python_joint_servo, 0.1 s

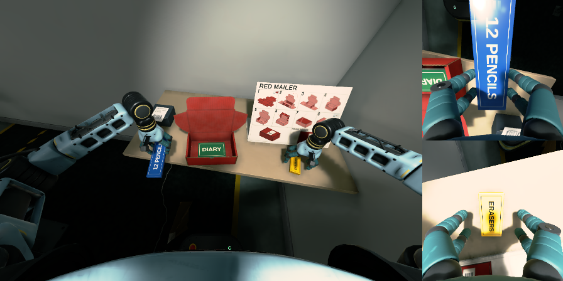R joints 56 70 -75 91 77 -74 -47, 458 -404 37, 0 -1 -100, 36 93 -1, 81, tips 19 -49 131, 19 48 131, -19 48 131, -19 -48 131. L joints 56 49 -60 105 70 -99 -40, 466 218 128, 0 0 -100, -3 100 0, 49, tips 19 31 131, 19 -34 131, -19 -34 131, -19 32 131. Torso joints 723. Base. Head 0 52. Camera 129 -1 616, 61 0 -79, 0 -100 0
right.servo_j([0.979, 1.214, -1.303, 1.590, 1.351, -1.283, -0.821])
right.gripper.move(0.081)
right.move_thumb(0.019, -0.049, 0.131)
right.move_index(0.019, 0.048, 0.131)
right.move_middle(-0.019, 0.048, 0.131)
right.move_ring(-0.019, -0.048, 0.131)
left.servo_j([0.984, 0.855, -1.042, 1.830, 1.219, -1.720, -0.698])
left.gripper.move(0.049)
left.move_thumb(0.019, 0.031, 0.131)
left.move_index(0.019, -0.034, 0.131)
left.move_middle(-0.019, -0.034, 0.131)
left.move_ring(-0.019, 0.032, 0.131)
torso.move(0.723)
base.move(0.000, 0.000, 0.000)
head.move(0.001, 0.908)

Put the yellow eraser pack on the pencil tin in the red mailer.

right.servo_j([0.962, 1.202, -1.311, 1.575, 1.342, -1.259, -0.821])
right.gripper.move(0.072)
right.move_thumb(0.019, -0.044, 0.131)
right.move_index(0.019, 0.044, 0.131)
right.move_middle(-0.019, 0.044, 0.131)
right.move_ring(-0.019, -0.044, 0.131)
left.servo_j([0.985, 0.855, -1.042, 1.829, 1.220, -1.721, -0.698])
left.gripper.move(0.034)
left.move_thumb(0.019, 0.017, 0.127)
left.move_index(0.019, -0.009, 0.124)
left.move_middle(-0.019, -0.015, 0.127)
left.move_ring(-0.019, 0.014, 0.127)
